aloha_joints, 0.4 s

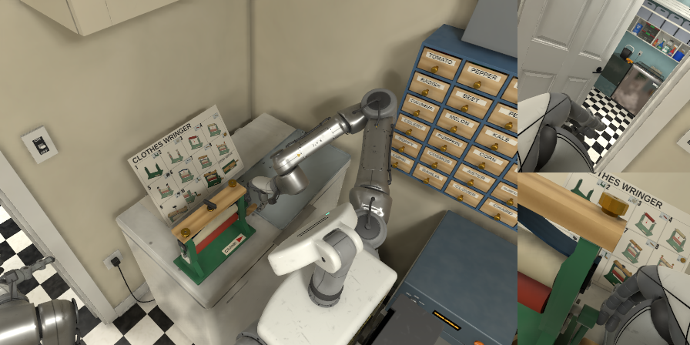R joints 103 83 -107 138 -134 51 -81, 490 -224 111, 10 17 -98, 99 1 11, 37, tips 14 24 134, 23 76 135, 7 77 136, -11 44 71. L joints 31 52 22 129 51 -94 98, 605 418 377, 62 -65 -44, -69 -72 7, 104, tips 9 10 133, 25 -112 135, 6 -113 135, -11 -113 131. Torso joints 678. Base. Camera -74 335 1124, 47 -49 -73, -71 -70 1
[0.538, 0.902, 0.383, 2.248, 0.899, -1.632, 1.717, 1.00, 0.009, 0.010, 0.133, 0.025, -0.112, 0.135, 0.006, -0.113, 0.135, -0.011, -0.113, 0.131, 1.803, 1.456, -1.873, 2.415, -2.333, 0.892, -1.415, 0.36, 0.014, 0.024, 0.134, 0.023, 0.076, 0.135, 0.007, 0.077, 0.136, -0.011, 0.044, 0.071, 0.678, 0.000, 0.000, 0.000]

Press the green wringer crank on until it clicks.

[0.535, 0.901, 0.387, 2.245, 0.901, -1.629, 1.713, 1.00, 0.009, 0.010, 0.133, 0.025, -0.112, 0.135, 0.006, -0.113, 0.135, -0.011, -0.113, 0.131, 1.802, 1.435, -1.864, 2.417, -2.334, 0.894, -1.406, 0.37, 0.014, 0.024, 0.134, 0.028, 0.079, 0.136, 0.007, 0.078, 0.135, -0.011, 0.043, 0.071, 0.678, 0.000, 0.000, 0.000]
